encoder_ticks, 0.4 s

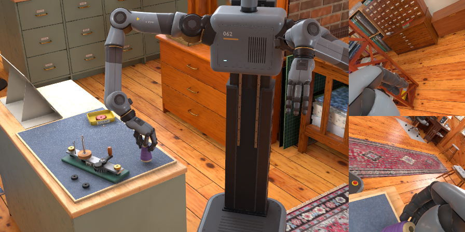R joints 41 99 -93 103 -27 39 57, 376 -353 93, 0 0 -100, 12 99 0, 25, tips 17 25 123, 25 66 124, 6 68 125, -13 42 57. L joints 42 65 -19 130 58 -98 54, 559 215 432, 0 1 -100, -100 1 0, 96, tips 17 13 122, 29 -106 123, 6 -107 125, -18 -107 121. Torso joints 719. Base. Camera 1977 252 1094, -85 -26 -45, -27 96 -3
2509,3174,987,3217,1746,2496,2700,25,17,25,123,25,66,124,6,68,125,-13,42,57,2528,2783,1837,3522,2713,935,2660,96,17,13,122,29,-106,123,6,-107,125,-18,-107,121,719,0,0,2048

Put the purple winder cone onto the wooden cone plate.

2522,3279,1010,3204,1815,2562,2731,11,17,37,120,24,60,123,6,61,122,-13,42,57,2529,2783,1836,3522,2713,935,2660,96,17,13,122,29,-106,123,6,-107,125,-18,-107,121,719,0,0,2048
